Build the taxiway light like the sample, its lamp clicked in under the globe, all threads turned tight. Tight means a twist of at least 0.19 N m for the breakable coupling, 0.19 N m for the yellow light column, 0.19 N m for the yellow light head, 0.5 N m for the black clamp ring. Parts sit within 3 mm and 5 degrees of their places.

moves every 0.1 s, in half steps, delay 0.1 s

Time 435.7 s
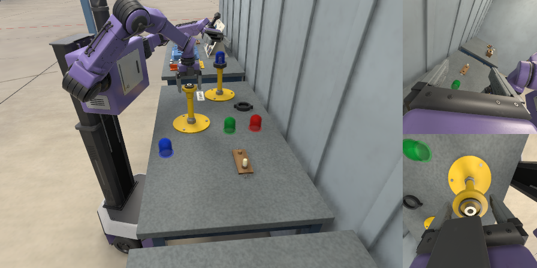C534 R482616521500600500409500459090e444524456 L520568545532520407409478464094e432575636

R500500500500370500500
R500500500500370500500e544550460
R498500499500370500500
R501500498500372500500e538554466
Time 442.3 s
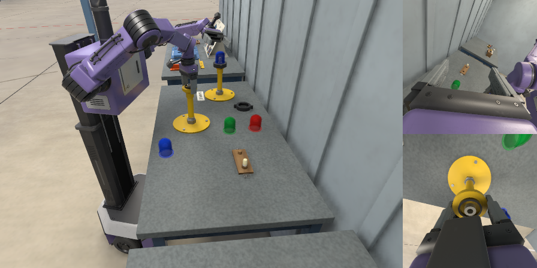C534 R482617521500600500545500411073e452532449 L520568545532520407409478464094e432575636

R502500501500632500500
R502500501501632498500e456464540
R502500501501630498500e467476531
R502498501501630498500e481488516
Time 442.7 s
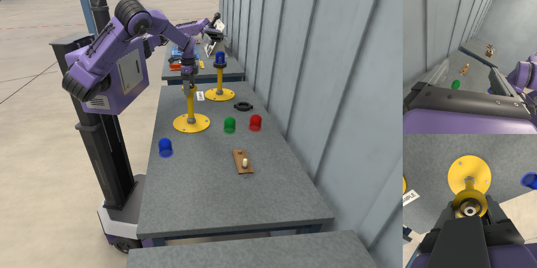C534 R482617521499600500468500405073e444525456 L520568545532520407409478464094e432575636

R502498499500630500500e492496506
R502498499500630500500e495496505
R501498498501624498500e495496505
R501498498501592498500e499498502
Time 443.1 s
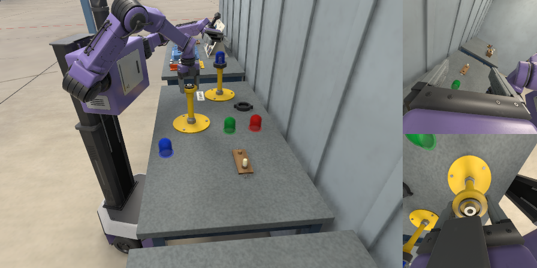C534 R482617521500600500410500456073e442523458 L521568545532520407409478464094e432575636

R501498498500552500518
R501498498500520500500
hold
hold
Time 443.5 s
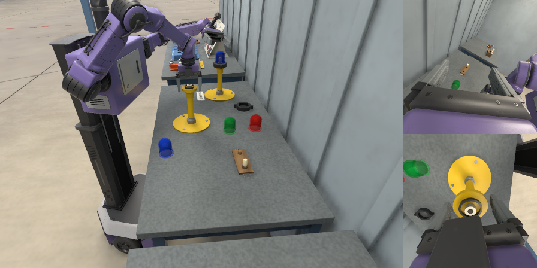C534 R482617521500600501400500496091e442523458 L521568545532520407409478464094e432575636

hold
hold
R500500500
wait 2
R500500500500456500500e520514480
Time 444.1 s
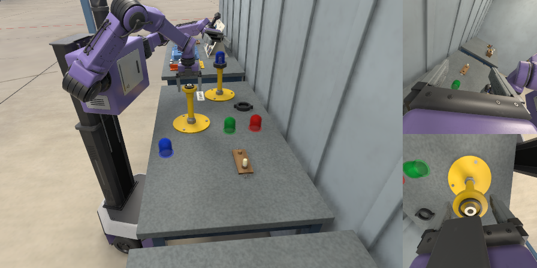C534 R482617521500600500400500497091e442523458 L521568545532520407409478464094e432575636

R500500500500412500500
R500500500500378500500e547538454
R501502498500370500500
R500500500500368500500e544546458
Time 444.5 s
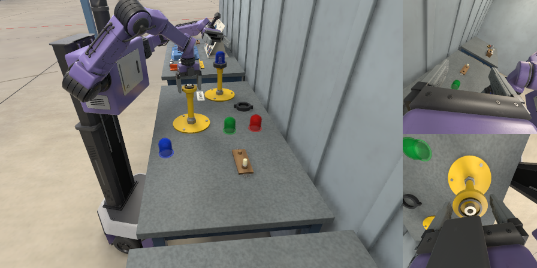C534 R482617521500600500410500457091e446526454 L521568545532520407409478464094e432575636

R500500500500368500500
R500500500500368500500e540552465
R500500500500370500500
R500500500500370500500e537558470
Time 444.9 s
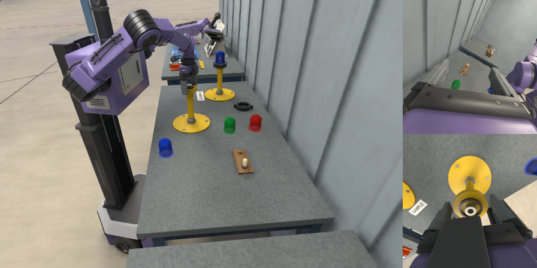C534 R482617521500600500468500405091e453534447 L521568545532520407409478464094e432575636

R500500500500370500500
R500500500500368500500e531560477
R500500500500368500500
R498500499501368498500e525560484
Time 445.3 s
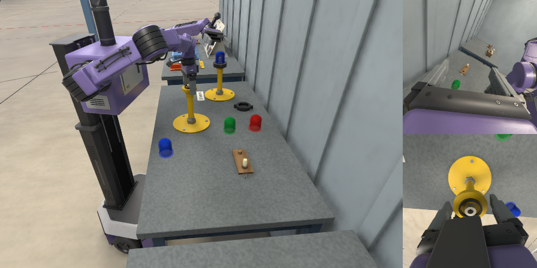C534 R482617521500600500544500410091e459544442 L521568545532520407409478464094e432575636

R498500499501370498500
R498500499500370500500e520562489
R500500500498370499500
R500502500498368499500e516564496
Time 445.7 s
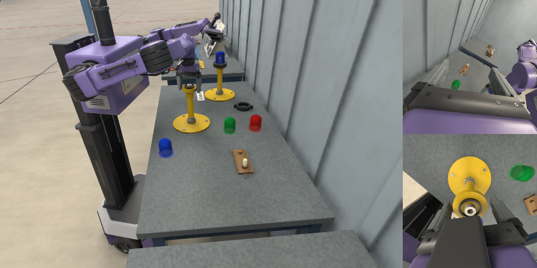C534 R482617521500600501595500469091e463554439 L521568545532520407409478464094e432575636

R500502500500368500500
R500502500500368500500e511564497
R500500500500370500500e508560500
R500500500500370500500
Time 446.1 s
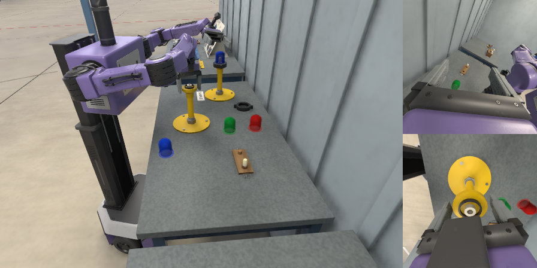C534 R482617521500600500589500546091e465564439 L521568545532520407409478464094e432575636

R500500500501368498500e505562505
R500500500501368498500
R498500499500368500500e500562508
R498500499498370499500
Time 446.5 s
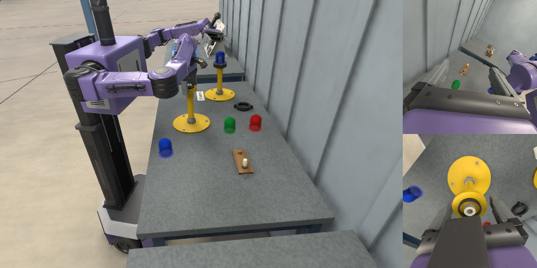C534 R482617521500600501529499596091e466575439 L521568545532520407409478464094e432575636

R500500500498370499500e496558515
R500500500501370498500
R500500500500368500500e495540511
R500500500500368500500e498518508
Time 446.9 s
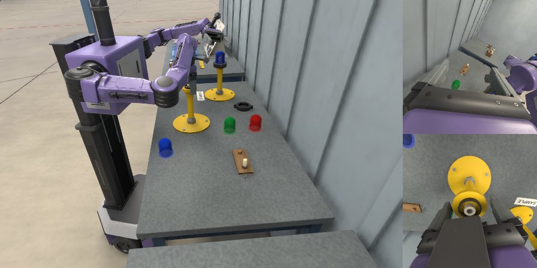C534 R482617521500600500453500588091e466584442 L521568545532520407409478464094e432575636

R500500500500368500500e499504502
R500500500500368500500e500500500
R500500500500376500500
R500500500500414500500
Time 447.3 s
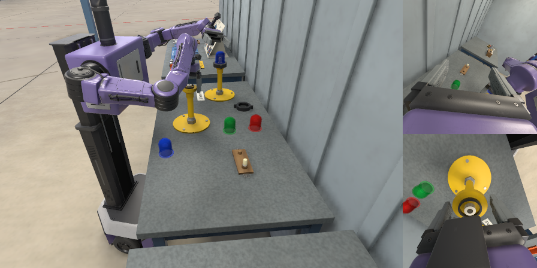C534 R482617521500600500404500528091e465587443 L521568545532520407409478464094e432575636

R498500499500456500500
hold
R498500499500498500460
R500500500500500500460
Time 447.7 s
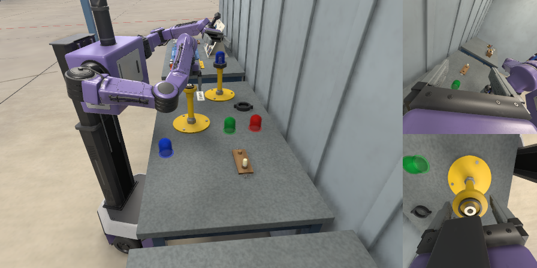C534 R482617521500600500401500489091e465589443 L521568545532520407409478464094e432575636

R500500500500500500460
R500500500500500500490
R500500500500500500490
R500500500500500500490
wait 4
R500500500500546500500
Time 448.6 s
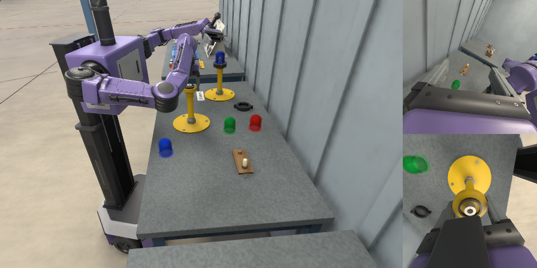C534 R482617521500600500401500489072e465589443 L521568545532520407409478464094e432575636

R500500500500590500500
R501500498500626500500e507442481
R501500498500632500500
R500500500500634500500e504442486
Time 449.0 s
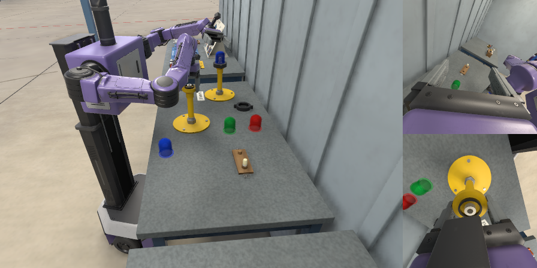C534 R482617521500600500408500540072e466583441 L521568545532520407409478464094e432575636

R498500499500634500500
R498500499500634500500e498442491
R498500499500634500500
R498500499500634500500e495444497
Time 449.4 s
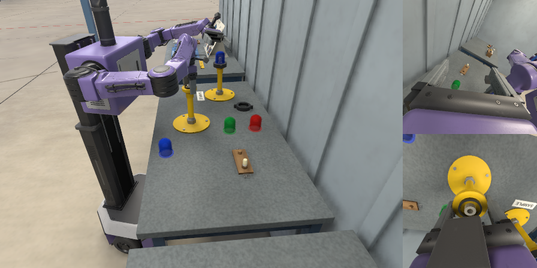C534 R482617521500600500466500594072e466572439 L521568545532520407409478464094e432575636

R498500499500634500500
R498500501500634500500e491446502
R499500502500634500500
R499500502500634500500e486444505
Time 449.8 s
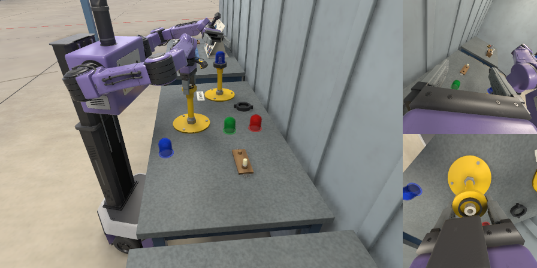C534 R482617521500600500544500590072e465562439 L521568545532520407409478464094e432575636

R499500502500634500500
R499500502500634500500e481442510
R499500502500634500500
R499500502500634500500e478444515
